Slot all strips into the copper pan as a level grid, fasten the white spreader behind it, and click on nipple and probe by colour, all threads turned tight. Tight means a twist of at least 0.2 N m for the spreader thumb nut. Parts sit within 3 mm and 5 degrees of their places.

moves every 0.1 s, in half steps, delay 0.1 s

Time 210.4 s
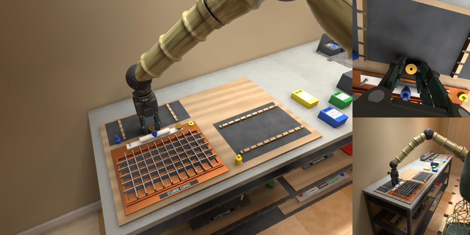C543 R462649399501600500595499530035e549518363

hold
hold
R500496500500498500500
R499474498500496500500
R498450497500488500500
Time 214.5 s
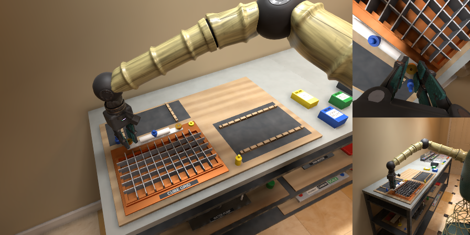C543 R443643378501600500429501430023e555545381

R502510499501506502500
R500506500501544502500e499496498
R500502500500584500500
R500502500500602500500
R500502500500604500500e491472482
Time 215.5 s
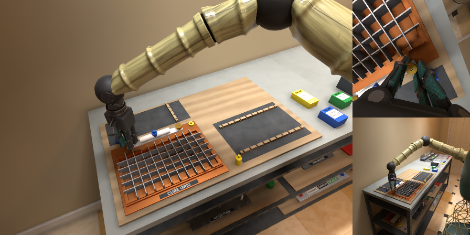C543 R443645378500600500415500552023e551535375

R499502498502610499500
R499502498499610498500
R499502498499610498500e477472465
R499502498500610500500
R499502498500608500500
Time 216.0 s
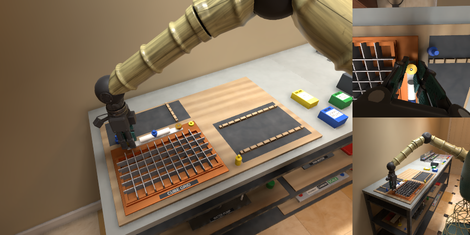C543 R443645378500600500502500600023e546527366

R499502498499608498500e474476457
R498502497499610498500
R498502497500610500500e473478453
R498502497500610500500
R498502497500610500500
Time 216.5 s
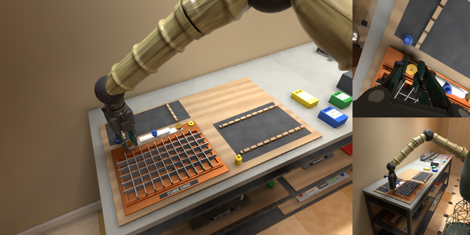C543 R443645378500600500592500539023e538518351

R498504497500610500500
R498504497500610500500e468490446
R498504497499608498500
R498504497499610498500
R496504495500610500500
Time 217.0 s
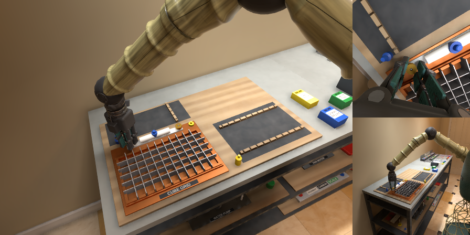C543 R443645378500600500580500440023e529515336

R496504495500608500500e468500444
R496504495500606500500
R496504495500576500500
R496504495500532500500
hold
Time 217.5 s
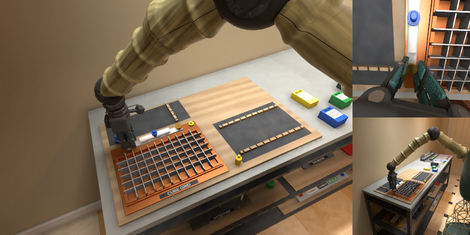C543 R443645378500600501509500400023e523515325

hold
R496504495500498500510
R496504495500498500507
hold
hold
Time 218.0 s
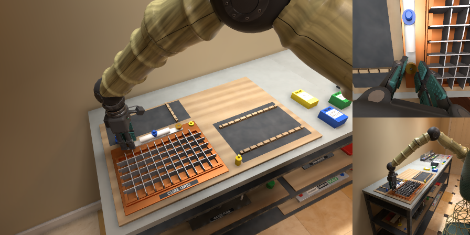C543 R443645378500600501506501400030e522515324

R502498499498486501500
R502498499500448500500
R500500500500412500500e527498550
R500500500500396500500
R501500502500394500500
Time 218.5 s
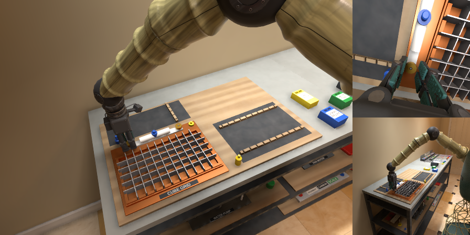C543 R443645378500600500550500414030e527515333

R501498502500394500500e532504559
R500498500500394500500
R501498502500394500500
R502500499500396500500e532516556
R500498500500396500500
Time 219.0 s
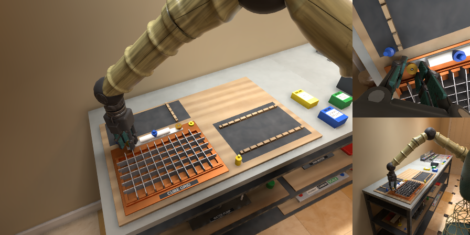C543 R443645378501600500599500487030e534516344

R501498502500394500500
R500500500500394500500
R502500499500396500500e527526550
R500500500500396500500
R501500502500394500500
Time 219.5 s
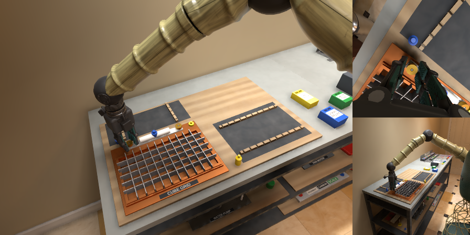C543 R443645378501600500564499577030e542522358

R500500500500394500500
R500500497500396500500e524532543
R500500497498396501500
R501500502498394501500
R501500502500394500500
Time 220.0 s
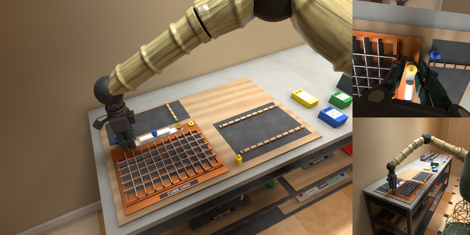C543 R443645378500600500470500595030e548530369

R499500498500396500500e518532529
R500500500500396500500
R501500502500394500500e516532526
R500498500501394502500
R500500497501394502500e515528522
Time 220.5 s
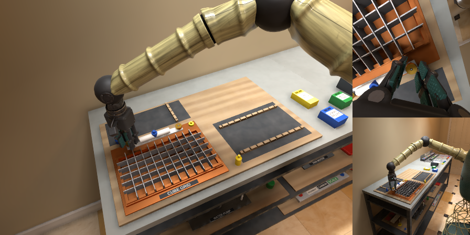C543 R443645378501600500401501515030e553539378

R500500497500396500500
R500500500500408500500
R500500500500448500500
R499498498500484500500e504508505
hold
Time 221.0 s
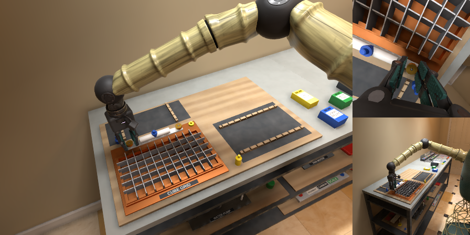C543 R443645378500600500416500446030e555544381

R500502500500500500488
hold
R502500499
hold
R502498499500514500500
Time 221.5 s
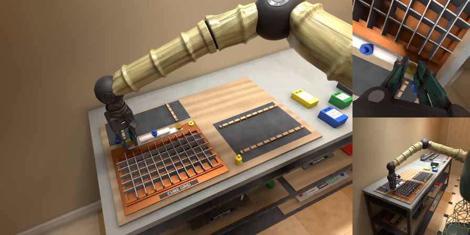C543 R443645378500600500416500445024e555545381

R502498499500554500500
R502498499500590500500e492478486
R502498499500602500500
R500498500499604498500
R499498498499608498500e485472478
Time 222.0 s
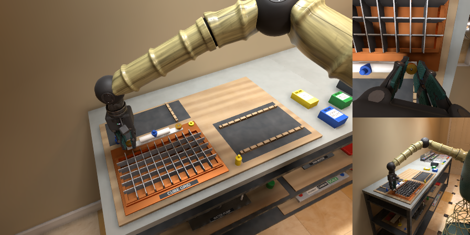C543 R443645378500600500400500498024e554540379

R499498498500610500500
R499498498500610500500
R499498498502610499500e484468470
R499498498502610499500
R499498498500610500500
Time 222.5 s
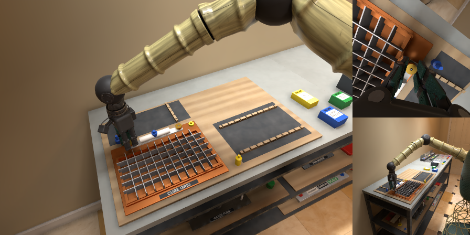C543 R443645378500600500457500590023e549530370

R499498498500610500500
R499498498499610498500e477472462
R499498498499608498500
R499498498500610500500
R499498498500610500500e474474454
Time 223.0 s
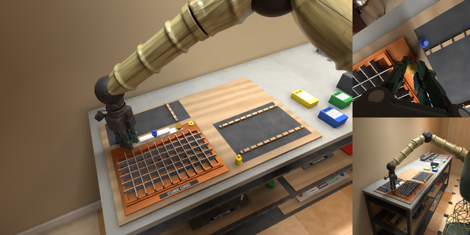C543 R443645378500600500556500583023e542522358

R498498497500610500500
R498498497500608500500e473478450
R498498497500608500500
R498500497500610500500
R498500497500610500500e469486445
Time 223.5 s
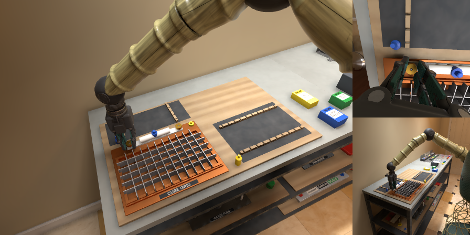C543 R443645378500600500600500493023e534516345

R498500497499610498500
R498500497499610498500
R498500497500608500500
R498500497500608500500e470498442
R496500495499602498500
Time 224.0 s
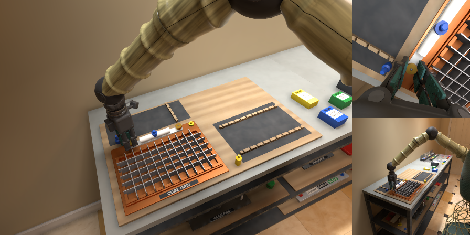C543 R443645378500600500553500415023e527514332

R498500494499594498500e475504456
R498500494500566500500e487502477
R498500494500530500500
hold
hold
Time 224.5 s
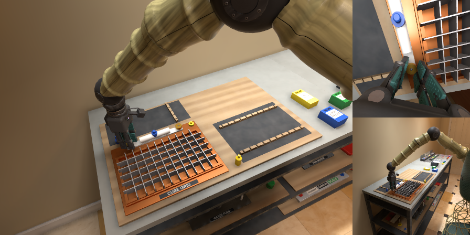C543 R443645378500600500485500401023e522515323

R498500494500498500510
R498500494500498500506
hold
hold
R499500498500488500500
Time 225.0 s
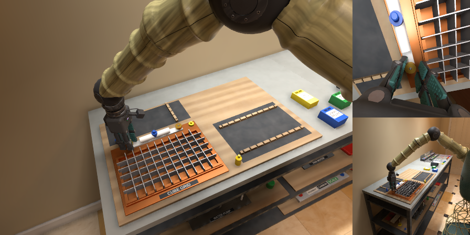C543 R443645378500600500485500401030e522515323

R500500500500452500500
R500500500500416500500e527498553
R502500499500398500500
R501500502498396501500
R500500500500398500500
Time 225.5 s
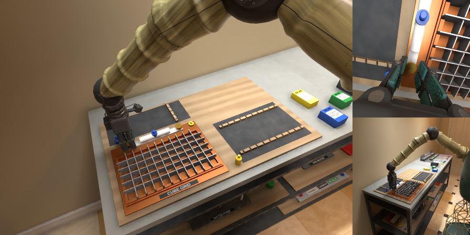C543 R443645378500600501539500408030e527514331

R500498500500398500500
R500498500500398500500e532510559
R501498502500398500500
R503500500500398500500
R500500500500398500500
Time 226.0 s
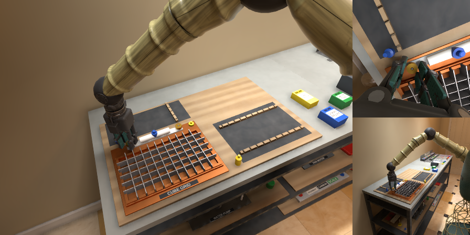C543 R443645378500600500600500490030e536517349

R499500498500398500500e528522552
R500500500500398500500
R501500502500398500500
R502500499500398500500e526528546
R502500499500398500500
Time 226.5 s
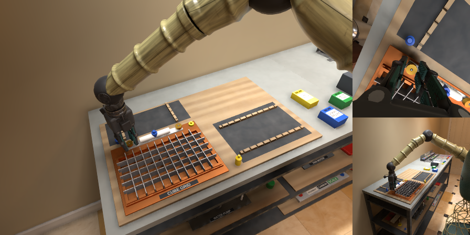C543 R443645378500600500571499571030e542522359

R501500502500398500500
R500500500500398500500e523530538
R499500498500398500500
R500500500500398500500
R501500502500398500500e521532532
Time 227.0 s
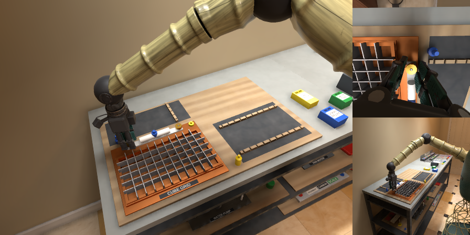C543 R443645378501600500472500596030e549531371

R502500499500398500500
R501500502500398500500
R500500500500398500500e514530524
R499500498500396500500
R500500500500398500500
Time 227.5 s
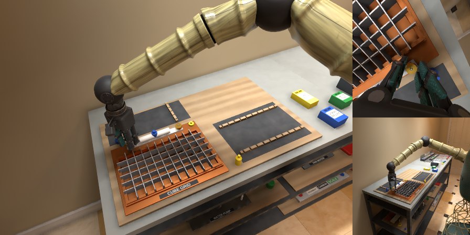C543 R443645378501600500408500540030e553538377

R500500500498398501500e513530520
R502500499498398501500
R502502499500406500500e511528517
R500498500501444502500
R499500498500482500500
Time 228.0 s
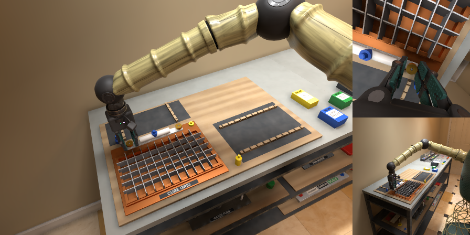C543 R443645378500600500417500444030e556546382

hold
R499500498500500500489
hold
hold
hold
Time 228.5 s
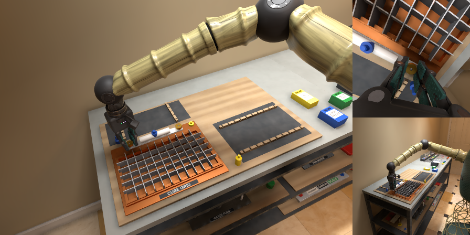C543 R443645378500600500419500441023e556546382

R502498499500512500500
R502498499500550500495
R502498499500586500500e493478488
R500498500500602500500
R500498500500604500500e489474483
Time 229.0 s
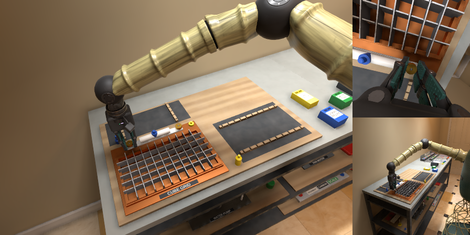C543 R443645378500600500402500482023e554542380

R500498500500604500500
R500498500500604500500
R500498500499608498500e486470476
R499498498500610497500
R499498498500608497500e482470471
